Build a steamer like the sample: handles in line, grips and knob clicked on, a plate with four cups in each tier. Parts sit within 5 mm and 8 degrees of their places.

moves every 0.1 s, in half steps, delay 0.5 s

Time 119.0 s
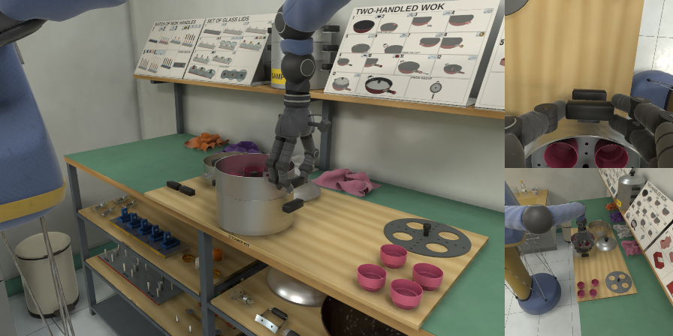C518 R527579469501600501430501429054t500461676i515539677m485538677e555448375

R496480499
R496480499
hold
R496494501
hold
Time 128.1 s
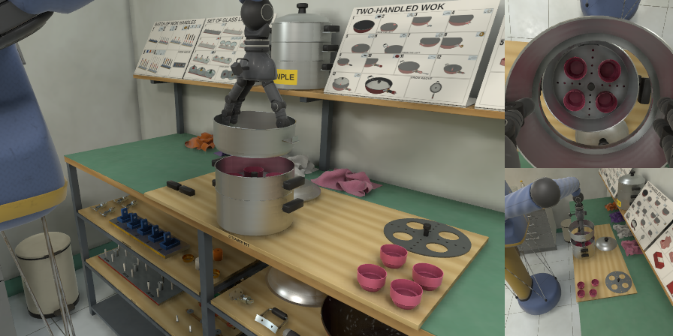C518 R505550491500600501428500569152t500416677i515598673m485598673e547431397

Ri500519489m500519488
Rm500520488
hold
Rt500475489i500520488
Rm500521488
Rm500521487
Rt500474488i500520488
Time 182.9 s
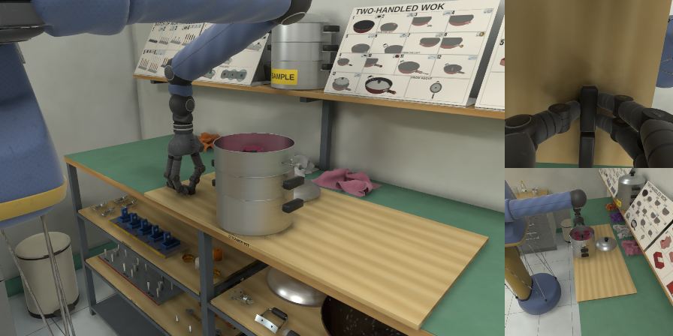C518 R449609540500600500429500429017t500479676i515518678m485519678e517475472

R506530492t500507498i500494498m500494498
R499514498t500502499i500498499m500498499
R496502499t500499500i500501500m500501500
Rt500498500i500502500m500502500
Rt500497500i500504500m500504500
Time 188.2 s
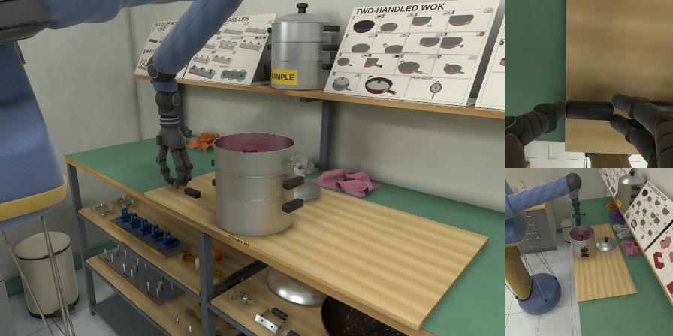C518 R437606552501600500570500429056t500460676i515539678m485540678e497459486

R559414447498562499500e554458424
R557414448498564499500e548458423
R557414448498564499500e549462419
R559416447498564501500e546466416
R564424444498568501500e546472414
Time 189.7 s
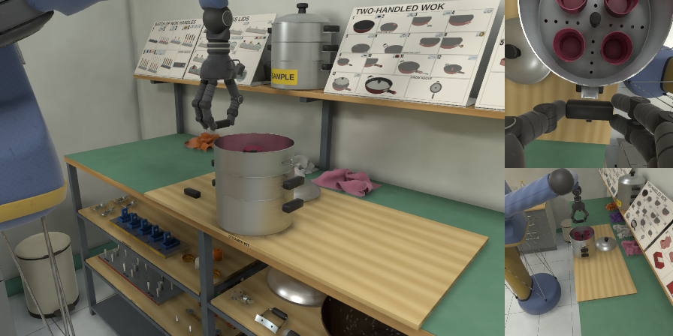C518 R480552515500600501431501428056t500460676i515539678m485539678e536433429

R498534499501498502500
R496526499
R496518499502500499500e504512501
R496508499
hold
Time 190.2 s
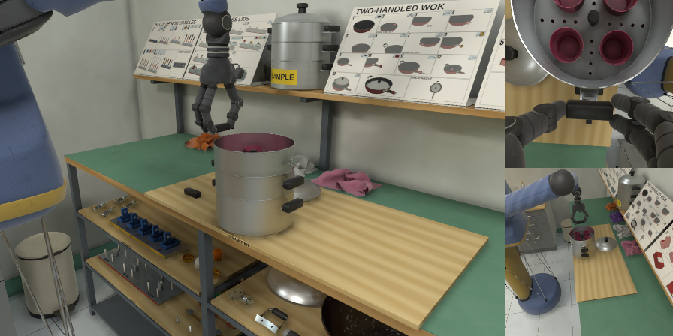C518 R480555514500600500431500428056t500460676i515539678m485539678e537435430

hold
hold
R498504499t500517496i500488497m500487497
R496512499t500523494i500483496m500482496
R496514499
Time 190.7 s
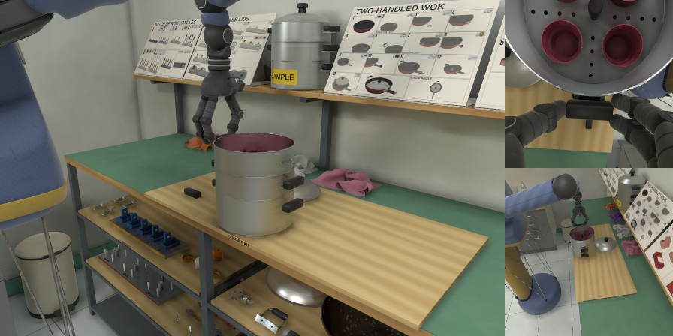C518 R480562514500600501431501428056t500460676i515539678m485539678e538439431

R496512501t500524494i500483497m500482496
R496516501
R498518501
R498516499
R498512499
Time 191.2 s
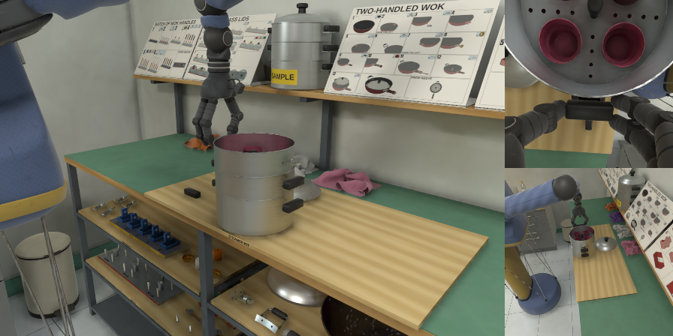C518 R479564514500600501431501428055t500461676i515538677m485538678e538440431

R498502499
R498492499
R498486499
R496482499
R496482499
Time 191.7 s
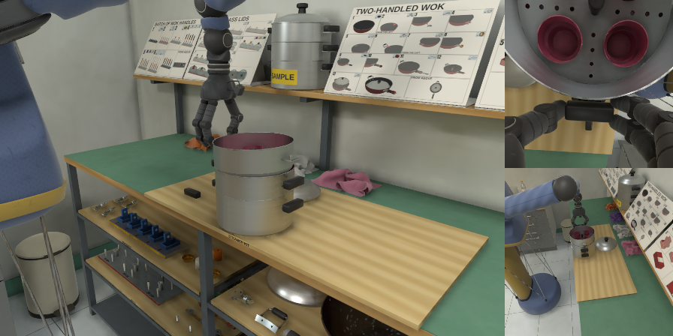C518 R479565514500600501431500428054t500461676i515537677m485538677e539441432

hold
hold
hold
hold
R498496501
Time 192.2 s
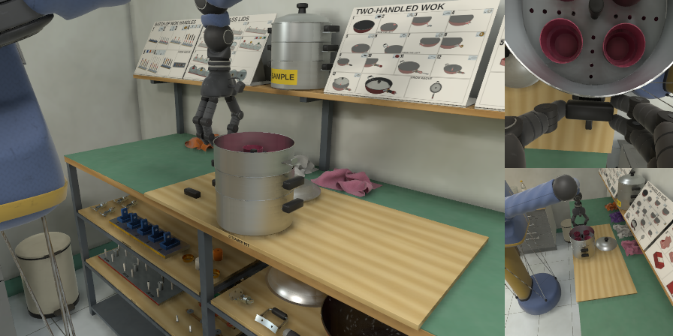C518 R480563514500600501431500428054t500461676i515538678m485539678e538440431

R500496500
R499498498
R499498498
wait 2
R496502499
R496508499t500518496i500487497m500486498
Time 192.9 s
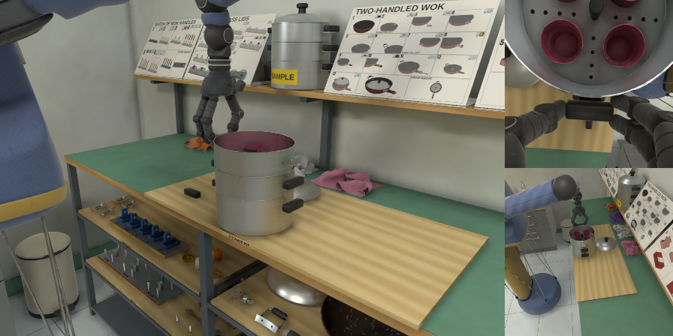C518 R480562514500600501431500428054t500461676i515538678m485539678e539439431

Rt500506499i500495499m500495499
R498498501t500499500i500501500m500501500
Rt500498500i500502500m500502500
Rt500497500i500503500m500503500
Rt500496500i500504500m500504500
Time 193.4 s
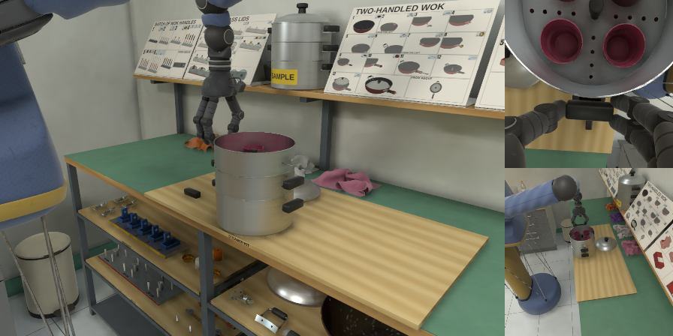C518 R480563514500600501431500428054t500461676i515538678m485539678e539440430

Rt500495500i500505500m500505500
Rt500497500m500503500
Rm500501500
Ri500501500
R496494501
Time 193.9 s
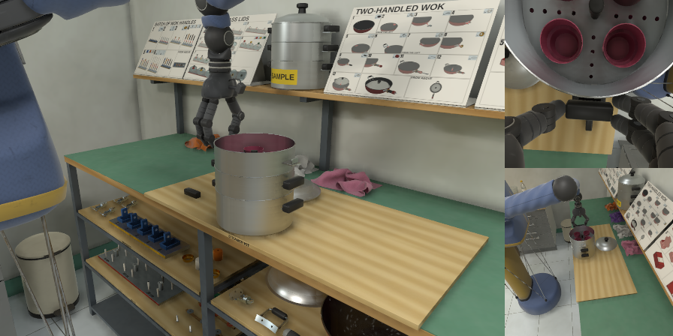C518 R480564514500600501431501428061t500458677i515540678m485541678e539441431

R496474501e498484492
R494452502500496500500t500499500i500501500m500501500e493468489
R480436511500474500500e482458501
R465438524500450500500e472456518
R452470537499426498500e464470543
R442504546499408498500e457486563
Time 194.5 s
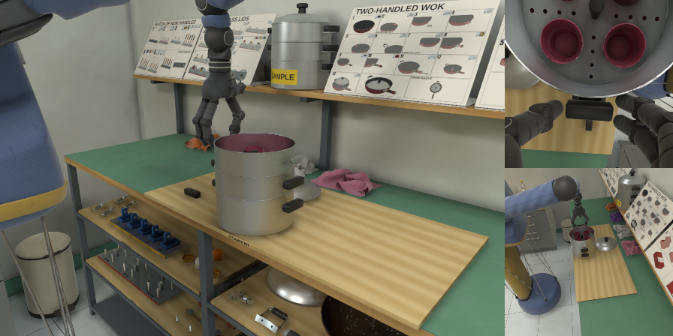C518 R480563514500600501431501428068t500454677i515544678m485545678e539440431

R438524547498400501500e456496567
R442532546500402500500e457502565
R448556538500414500500e463520565
R456584530500430500500e474542565
R467604523502448501500e482558558
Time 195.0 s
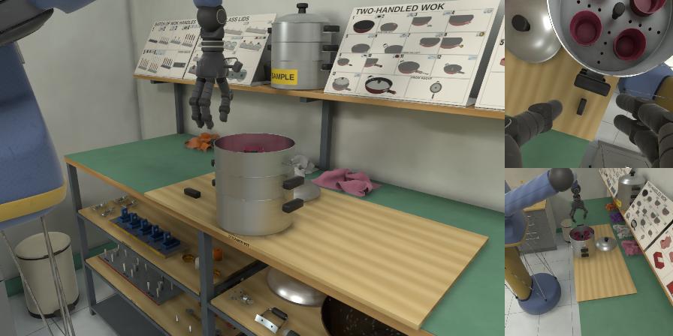C518 R474551519500600501460501408069t500453677i515545678m485545678e532429435

R475614517502460501500
R479618514502468499500
R480612511502472499500
R484588508502478499500
R487562505502484499500
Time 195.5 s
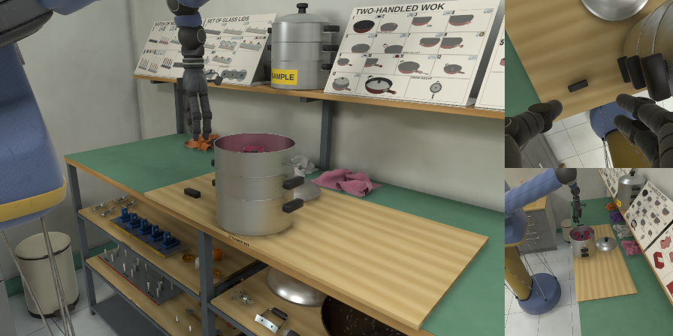C518 R460565530501600499542499409069t500453677i515545678m485545678e520432454

R492530502502492499500
hold
hold
hold
R498524501
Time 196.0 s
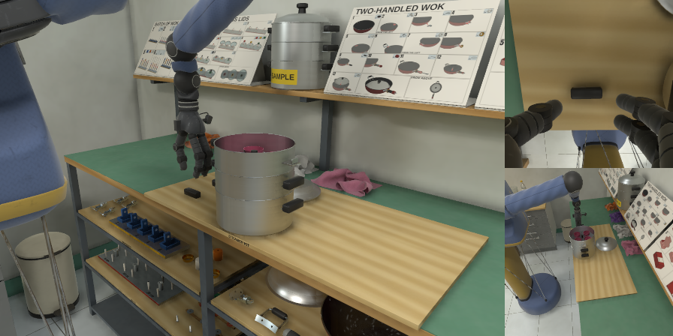C518 R455594535501600499568499427069t500453677i515545678m485545678e516450468

R499548502500498500500e497534513
R499558502
R499550502502498499500t500504500i500496500m500496500
R497530497t500512500i500488500m500488500
R498508499t500512500i500488500
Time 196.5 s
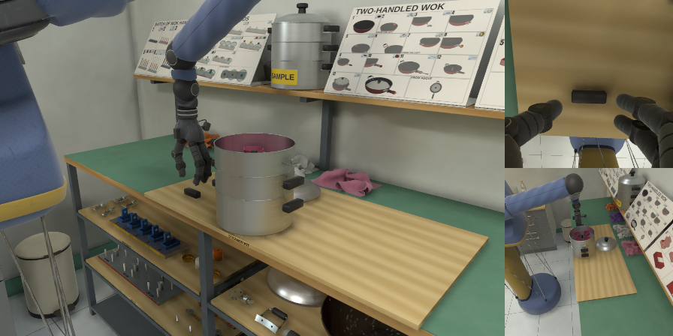C518 R454598535501600500571499429069t500453677i515545678m485545678e515453469

Rt500503500i500499500m500499500
Rt500503499i500499499m500499499
Rt500507498i500497499m500496499
R498496499t500509498i500494499m500492499
R498476499
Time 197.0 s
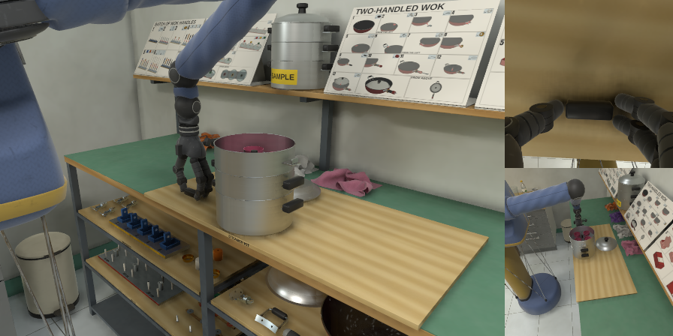C518 R454611535501600500572500430062t500457677i515542678m485542678e515462472

R499448498500502500500t500510498i500492499m500491499
R504416493500504500500
R509394487500508500500e513428463
R513382486498510501500e512418458
R515382486498510501500
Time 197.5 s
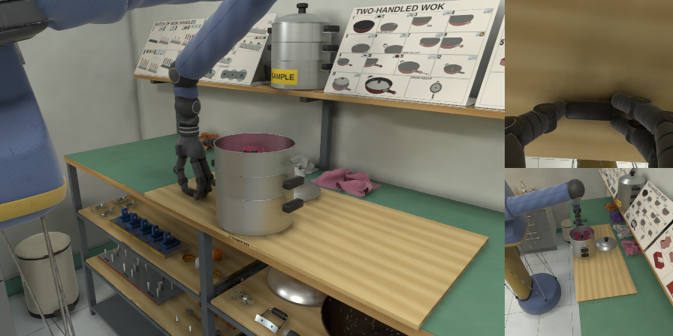C518 R455611535501600500572500430057t500460676i515539678m485540678e515462472

R516380483498512501500
R520382480498514499500
R526388474498520499500e515432438
R538396463498526501500e524440426
R558422444498538501500e541462413
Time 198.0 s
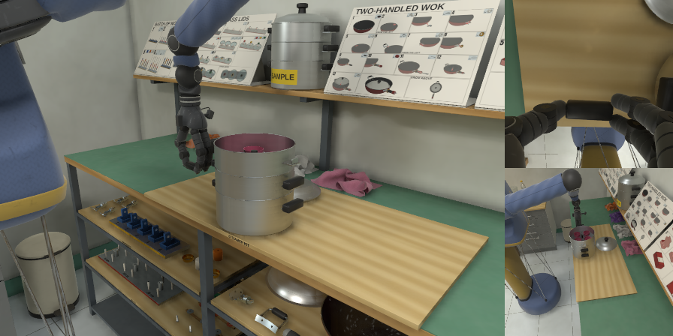C518 R457585532500600501567501426056t500460676i515538678m485539678e518445464

R574452429498548501500e553484403
R583474422498552501500e557500400
R587484421498554501500e556508398
R585490422498556499500e554512397
R583492421498556499500e547516397
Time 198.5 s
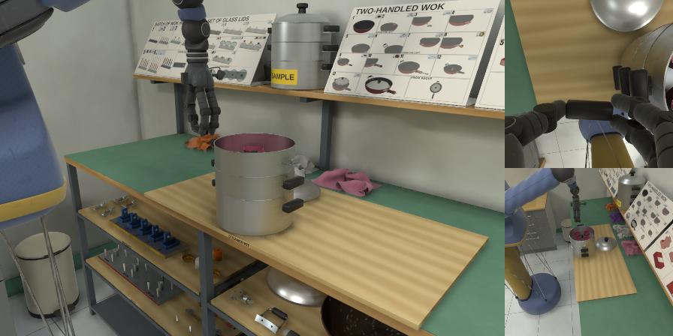C518 R466556524501600501552501414056t500460676i515538678m485539678e523426446

R583492421498554499500e542514392
R584492420498554499500e536516393
R584492420499556498500e533520390
R583494422499554498500e527522392
R583500421498554499500e523526397
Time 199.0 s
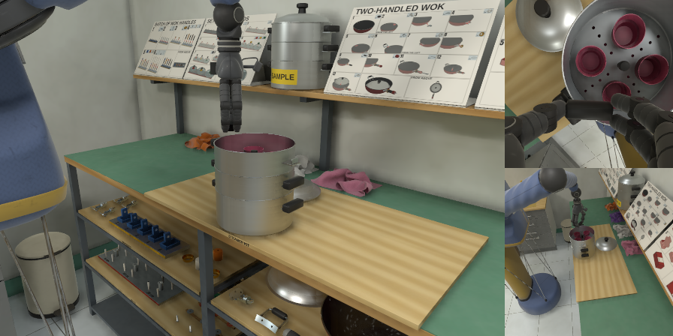C518 R490550503500600501503501400056t500460676i515538678m485539678e538424417

R578504426498550501500e518528402
R561508443498540499500e513524424
R539510461499528498500e508522452
R518504483499514498500
R503498495
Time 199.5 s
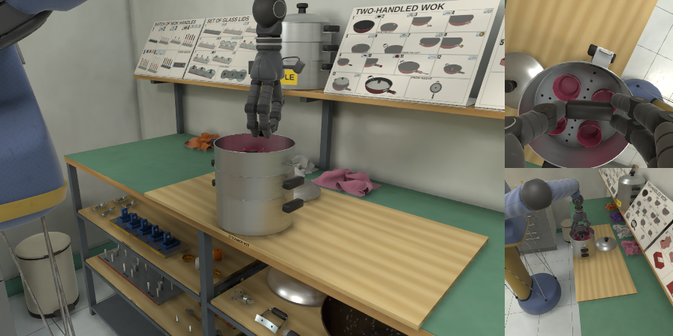C518 R514549480500600501453501412056t500460676i515538678m485539678e547429386

hold
hold
R499516498
R499532498
R500536500
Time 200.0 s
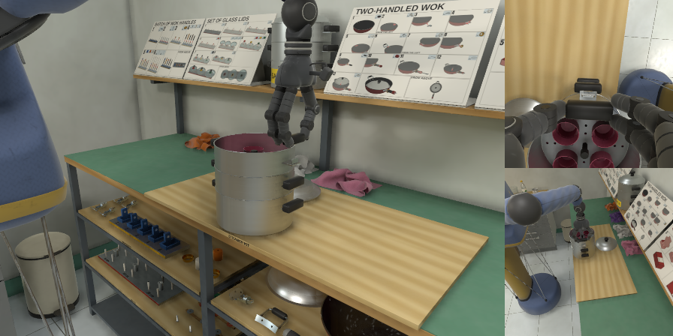C518 R526552469500600501430501428056t500460676i515538678m485539678e550434368

R501532502
R498524501
R496516499
R496508499
hold
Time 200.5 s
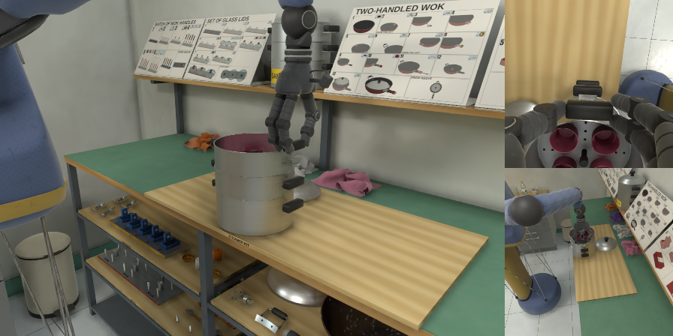C518 R527556468500600500430500428056t500460676i515538678m485539678e551436369

hold
hold
hold
R496496501
hold
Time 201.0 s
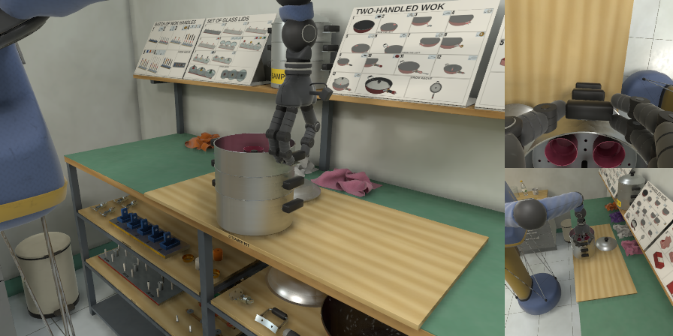C518 R527562468500600501431501428056t500460676i515538678m485539678e553440370

R496496501
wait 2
R496504501t500516496i500488498m500487497
R496512501t500523494i500483496m500482496e501506504
R496514501t500523494m500481496
R496510501t500523494i500483496
R496512499
R496516499
hold
R496512501
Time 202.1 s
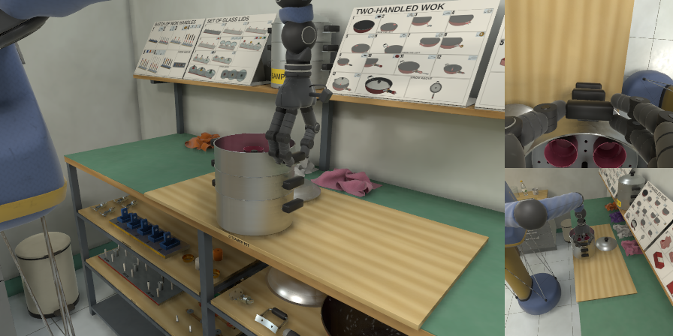C518 R527564469500600500431501428055t500461676i515538678m485539678e553440371

R496502501
R496492499
R496484499
R496480499
R496482499
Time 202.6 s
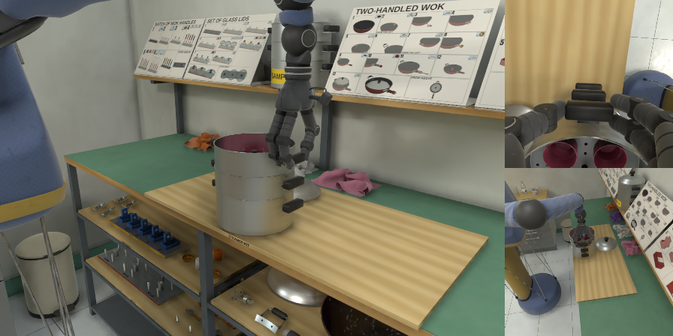C518 R527564469500600501431501428054t500461676i515537677m485538677e553441371

hold
hold
hold
R500496500
hold
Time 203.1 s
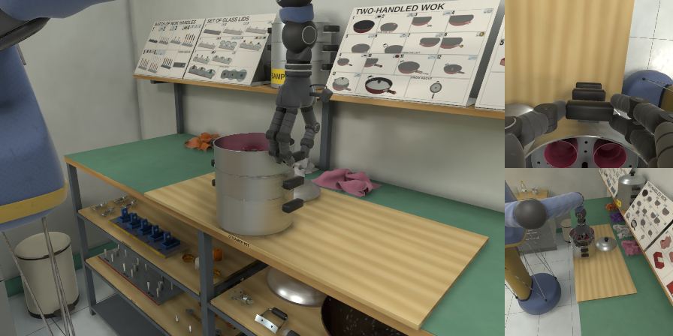C518 R527562469500600500431500428054t500461676i515538677m485539678e552440370

hold
hold
R498502501
R498510501t500518496i500487498m500486497
R496508501t500506499i500495499m500495499
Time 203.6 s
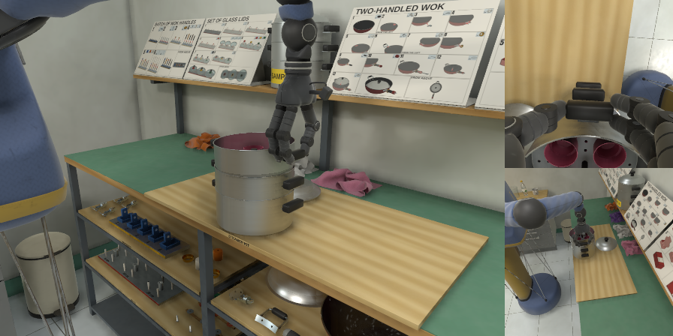C518 R527562469500600500431501428054t500461676i515538677m485539678e552440370

Rt500499500i500501500m500501500
Rt500498500i500502500m500502500
Rt500497500i500503500m500503500
Rt500497500i500504500m500504500
Rt500496500i500504500
hold
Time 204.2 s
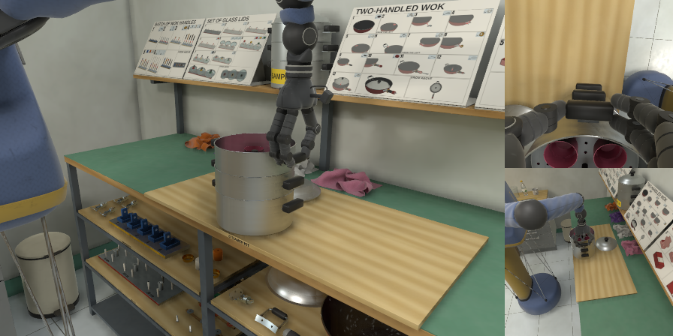C518 R527564469500600500431500428055t500461676i515538678m485539678e553441371

hold
hold
R498492499
R496472499e496486491
R497448505t500504500i500496500m500496500e490474494
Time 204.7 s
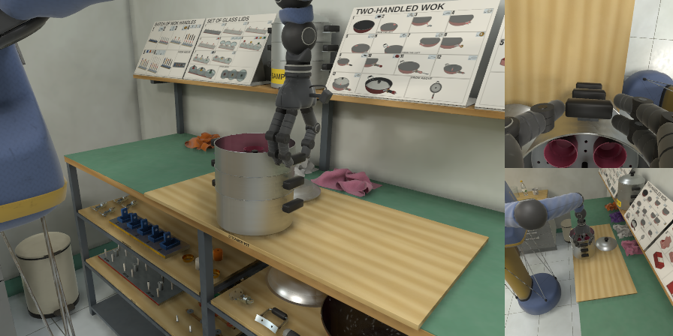C518 R527563469500600501431501428064t500456676i515543678m485543678e553441371

R497432530t500505500i500495500m500495500e488466516
R501432558
R502460593t500505500i500495500m500495500
R505492614t500505500i500495500m500495500
R505506623t500505500m500495500e485500618
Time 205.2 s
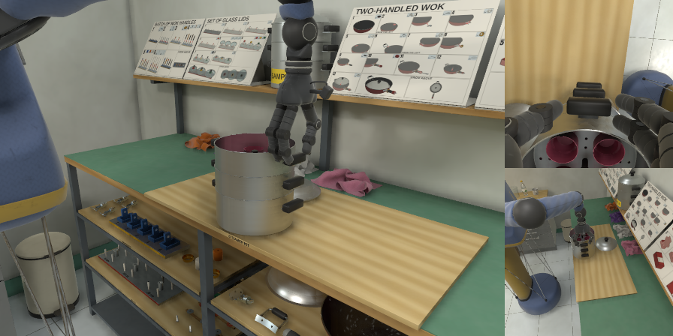C518 R527560469500600501431501428067t500454676i515544678m485544678e552439370

R506506625i500498500m500498500e480500615
R503506621t500509498i500493499m500493499e477508611
R504508619t500503500i500498500m500498500
R504514619t500499500m500500501
R505528612t500496501i500502501m500502501
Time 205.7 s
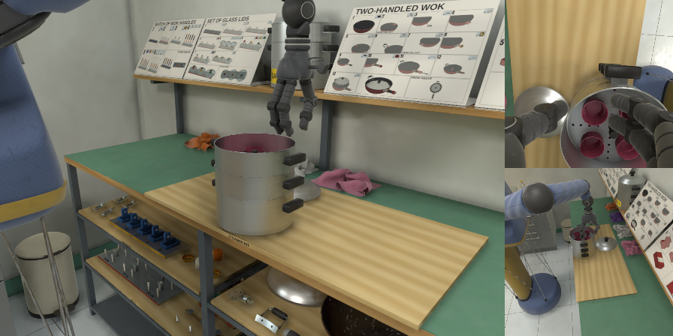C518 R529550491500600500430500428052t500462676i515537678m485537678e549432386

R503564590m500502500
R502596564e488560573
R502610549e492570564
R503606543
R500588533
